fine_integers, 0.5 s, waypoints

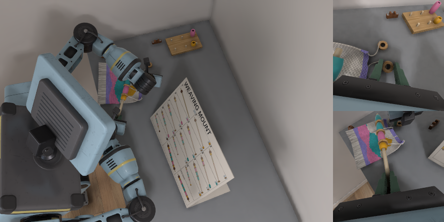R 360 239 37, 28 65 -71, 92 -39 0, 10. L 541 437 16, 23 62 -75, 93 -37 -2, 30. Base. Camera 407 -418 1440, 11 42 -90, 98 -18 3
36029,23912,3740,-21373,-14224,-8907,950,54136,43656,1648,-21641,-14630,-7987,3035,0,0,0

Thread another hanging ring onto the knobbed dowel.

36022,23913,3764,-21374,-14210,-8943,0,54295,43537,3818,-23311,-15165,-6917,0,20,-4,-4
